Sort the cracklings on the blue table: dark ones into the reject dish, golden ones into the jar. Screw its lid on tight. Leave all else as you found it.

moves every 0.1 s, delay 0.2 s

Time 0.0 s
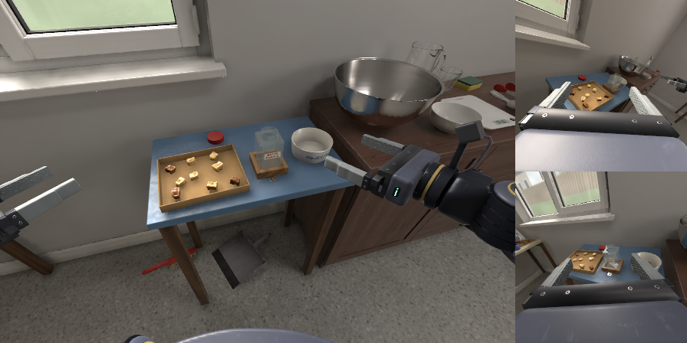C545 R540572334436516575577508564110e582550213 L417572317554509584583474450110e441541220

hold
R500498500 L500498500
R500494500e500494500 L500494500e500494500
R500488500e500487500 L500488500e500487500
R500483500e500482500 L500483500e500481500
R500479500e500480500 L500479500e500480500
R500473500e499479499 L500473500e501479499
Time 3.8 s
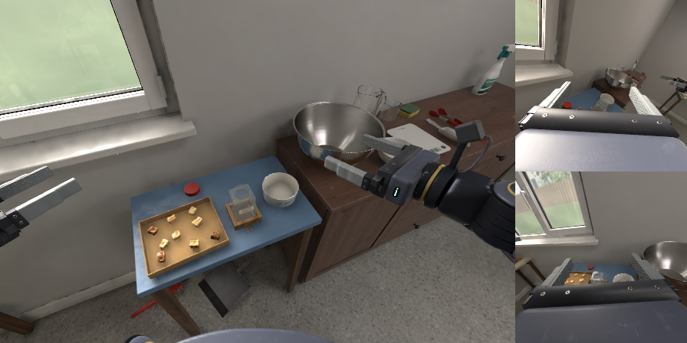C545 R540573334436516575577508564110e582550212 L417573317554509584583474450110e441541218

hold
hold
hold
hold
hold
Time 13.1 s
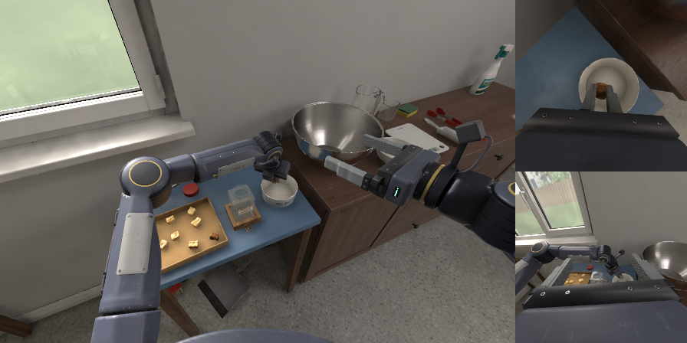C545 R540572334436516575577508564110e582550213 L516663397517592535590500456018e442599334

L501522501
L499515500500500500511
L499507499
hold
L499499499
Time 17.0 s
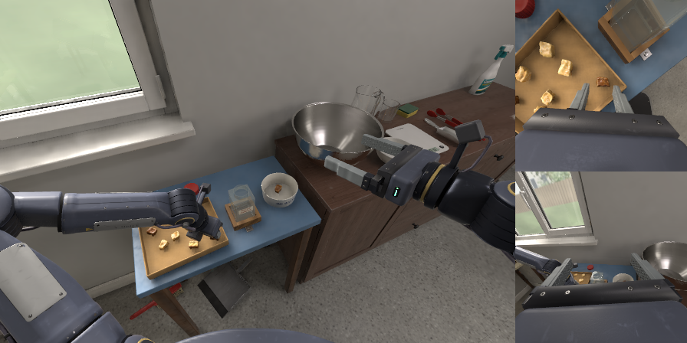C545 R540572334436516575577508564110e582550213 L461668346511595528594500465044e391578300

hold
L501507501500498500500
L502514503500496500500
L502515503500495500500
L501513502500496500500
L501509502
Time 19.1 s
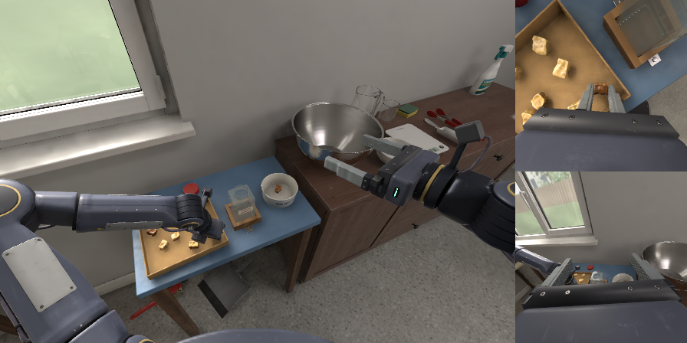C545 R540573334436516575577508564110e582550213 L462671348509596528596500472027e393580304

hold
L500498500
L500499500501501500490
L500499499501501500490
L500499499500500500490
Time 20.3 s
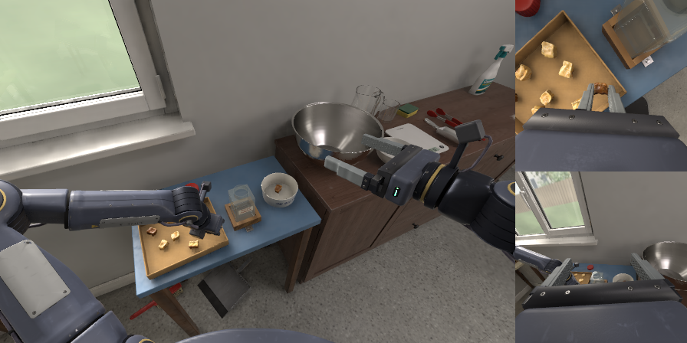C545 R540572334436516575577508564110e582550213 L462667348509596528596500471025e393577301

L515457511502498500500e511484497
L523457517e515490507
L529461521502499500500e520494515
L534468525502499500500
L537475527502498499500
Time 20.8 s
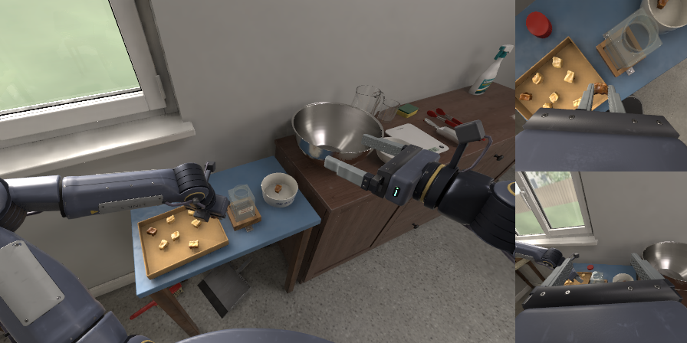C545 R540572334436516575577508564110e582550213 L470647354508595530596500473025e400570302

L540482530502498499500
L542491531503499500500
L542500531503499500500
L541508530503498499500
L540516529
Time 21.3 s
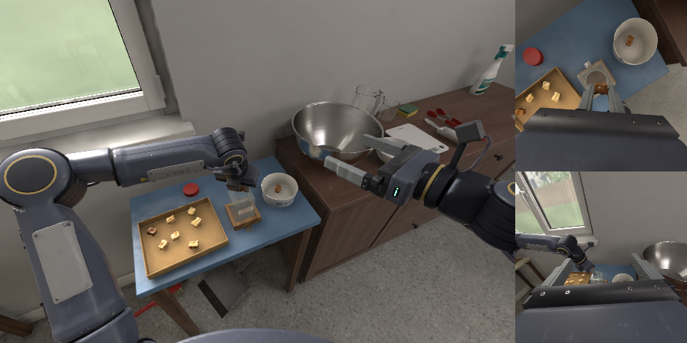C545 R540573334436516575577508563110e582550213 L494638372508594534597501476025e419574318

L537524528503499499500e536525524
L534531526503499499500e535528522
L530536524503498499500e533528518
L526537520
L521536516502499499500
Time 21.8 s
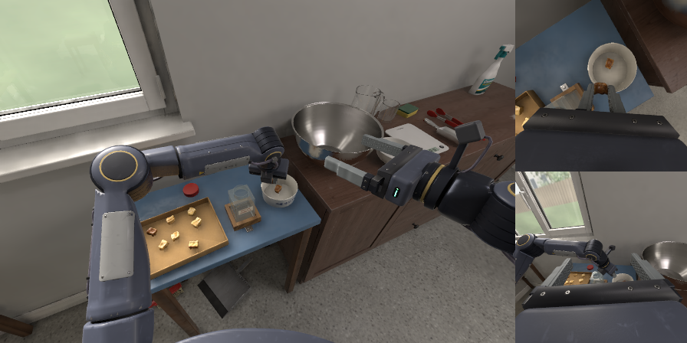C545 R540573334436516575577508563110e582550213 L512650385508593537598500478025e440587330

L517534513
L513529510502500500500
L508521507
L505515504
L502509502500500499511
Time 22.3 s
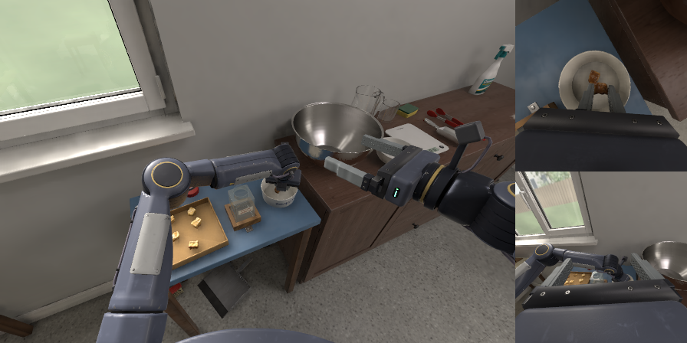C545 R540573334436516575577508564110e582550213 L523668393508592539598500480025e451598334

hold
hold
hold
hold
hold
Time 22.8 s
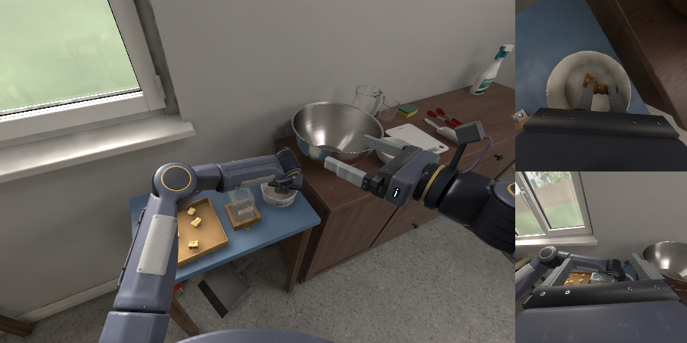C545 R540573334436516575577508564110e582550213 L524671394508592539598500480036e452600334

hold
hold
L498485498
L495469497500499500500
L489458494500493500500
L482455491499487500500
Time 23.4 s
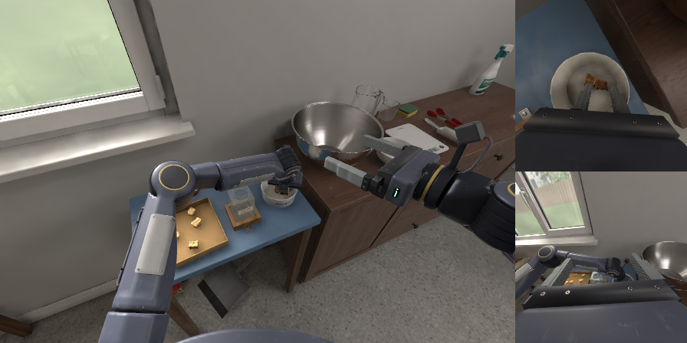C545 R540573334436516575577508564110e582550213 L523665394508592539598500480036e451596333

L474457487499484499500
L466462484499483499500
L458469481499482500500e471476487
L455477479498483500500
L451484478498483500500
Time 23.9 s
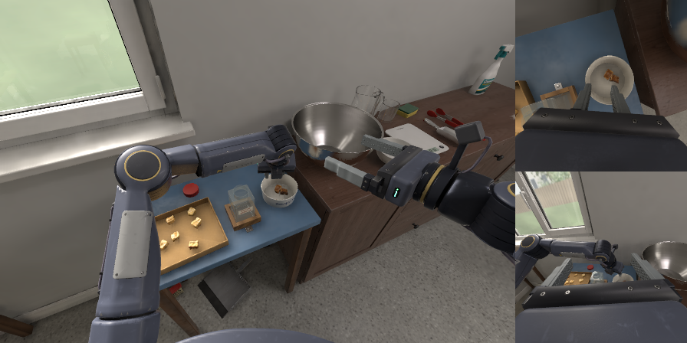C545 R540573334436516575577508564110e582550213 L508644387498592539600498509036e440581327

L449489477499482500500
L450495477499482500500
L448499477498482499500
L449504479498483499500
L449507479498482500500e471491478
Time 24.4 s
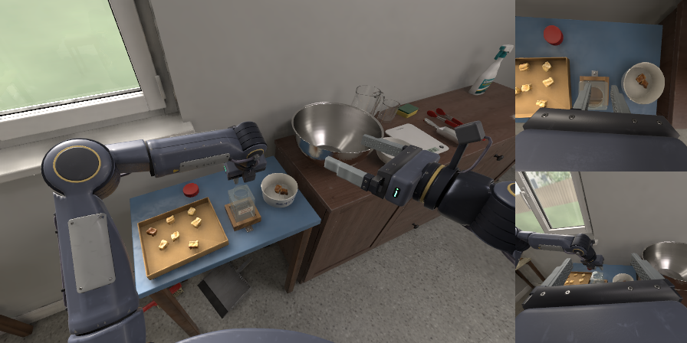C545 R540573334436516575577508564110e582550213 L481639375487593534591498541036e422570316

L449510479498482500500e473493478
L450512480499483500500e475493478
L451515481499483499500
L452517481498483499500
L453519482498482500500
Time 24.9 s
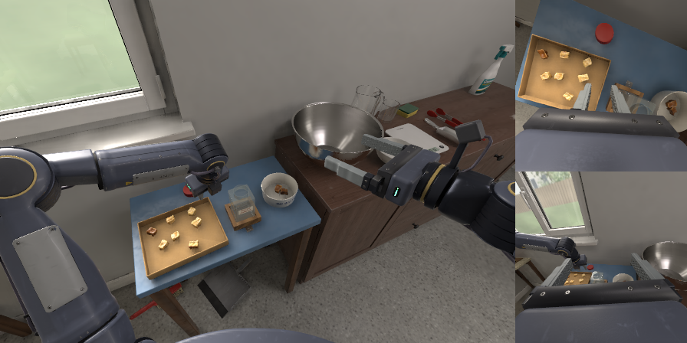C545 R540573334436516575577508564110e582550213 L454645364478594527573498568036e407565304

L453521483499482500500
L453523484499483500500e483503485
L455524485499483499500
L460524487499484499500
L465522489499487500500
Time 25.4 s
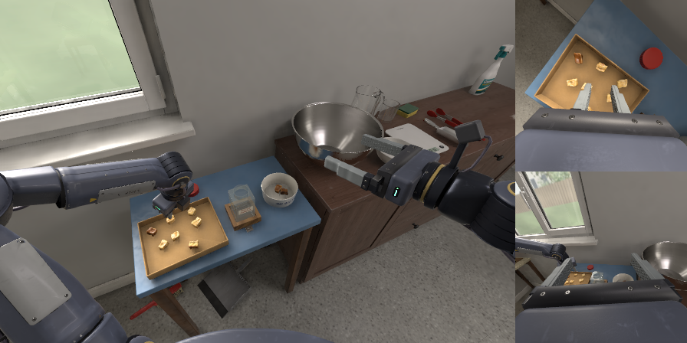C545 R540572334436516575577508564110e582550213 L428657356472595516547499588036e398565295

L472519491499491500500
L477516493500494500500
L483512496500497500500
L489508497
L495503498
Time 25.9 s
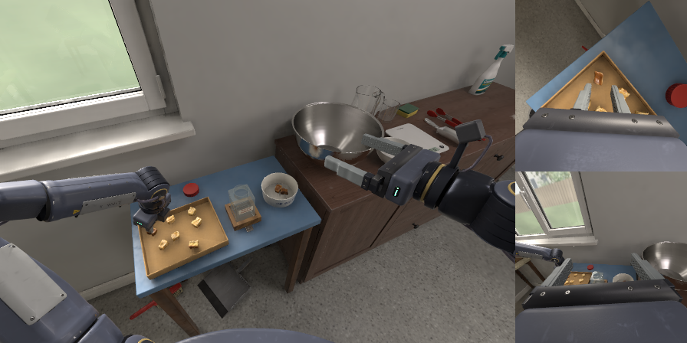C545 R540572334436516575577508564110e582550213 L414667352471595510532500595036e394568293

hold
hold
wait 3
L501499500
hold
hold
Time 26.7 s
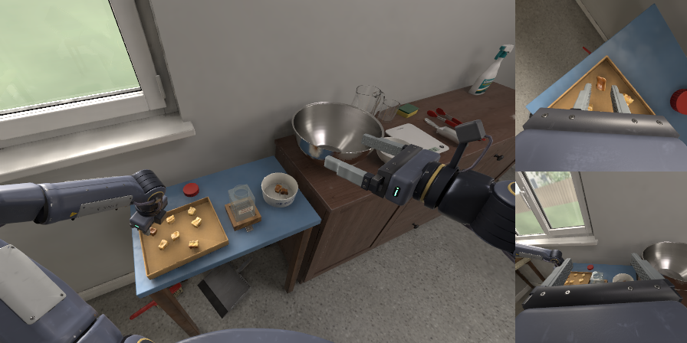C545 R540572334436516575577508564110e582550213 L412668352471595510532500595036e393568292

hold
L498507499
L497514500e494511506
L496516500
L497513500
L498509500
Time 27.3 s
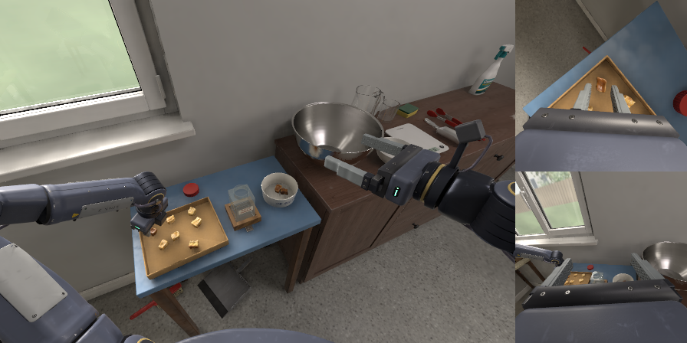C545 R540572334436516575577508564110e582550213 L412672352471595510532500595036e392572294

L499505500
L499503500
hold
hold
L500499499500500500476
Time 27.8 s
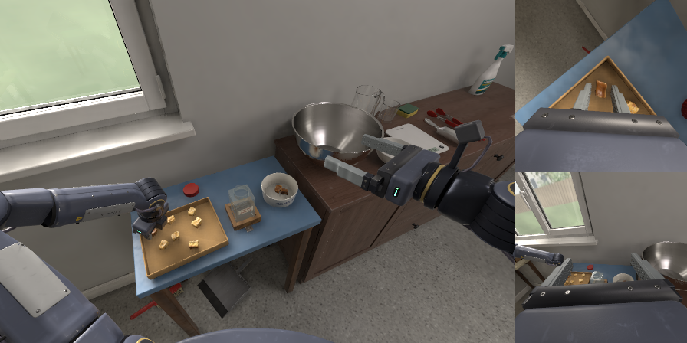C545 R540573334436516575577508564110e582550213 L411676353471595510532500595036e391574296

hold
hold
hold
hold
hold
L500498499
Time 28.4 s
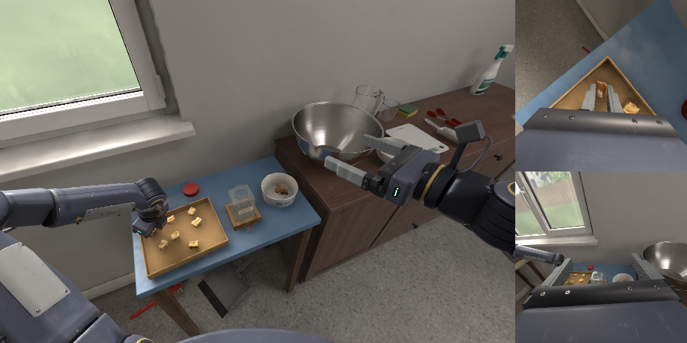C545 R540573334436516575577508564110e582550213 L410676353471595510532500595019e391574296

L500490499
L500483499500500500490
L501480499
L501482499
L500489499
hold
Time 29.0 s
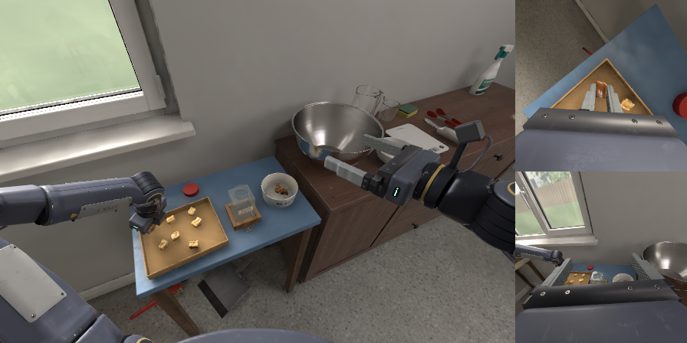C545 R540573334436516575577508564110e582550213 L411668352471595510532500595018e393569292

L500499500
hold
hold
hold
L509487502501502500500
L519473505501505500500
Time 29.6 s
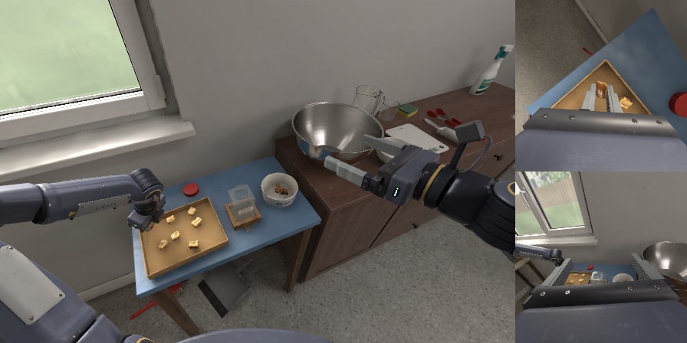C545 R540573334436516575577508564110e582550213 L411668353471595510532500595018e393568292

L528465508500509501500
L533462511500512501500e511490501
L538462513501514501500e511492503
L540465513501514500500e513494507
L543469514501514500500e514497512
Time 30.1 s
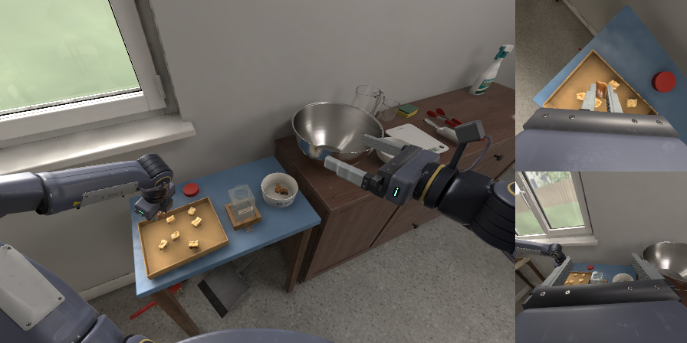C545 R540573334436516575577508564110e582550213 L426650358472595516549499587018e399562292

L545472514501515501500e515500516
L547477515501515501500
L549481516501515501500
L551485517501515500500
L552490516501514500500
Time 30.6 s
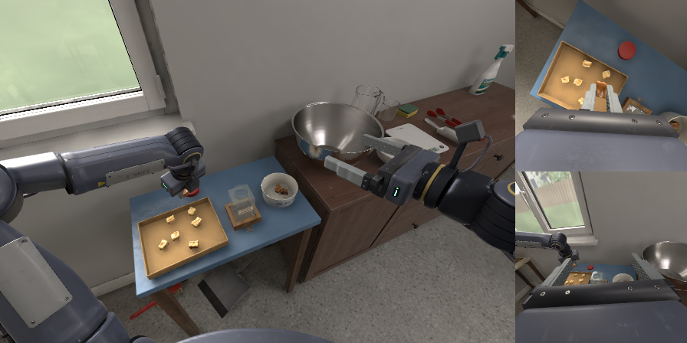C545 R540572334436516575577508564110e582550213 L451636366476594525571499571018e408562301

L553495516501514500500
L552499516502515501500e528514528
L552505516502515500500
L552510516501515500500
L551515516501515500500
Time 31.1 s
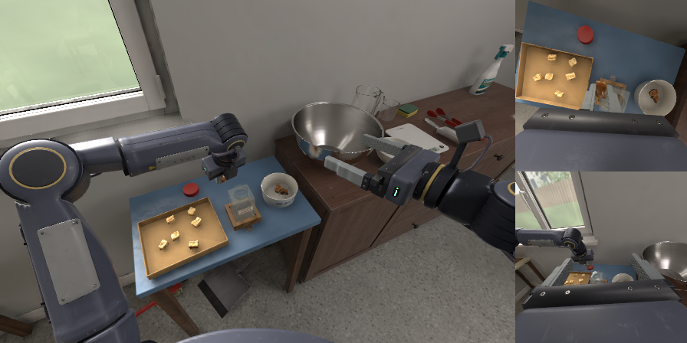C545 R540573334436516575577508564110e582550213 L477634374482593531586499551018e423569316

L549520515502515500500
L546526514502515500500
L542531513501515500500
L537536511501514500500
L533540510502514500500
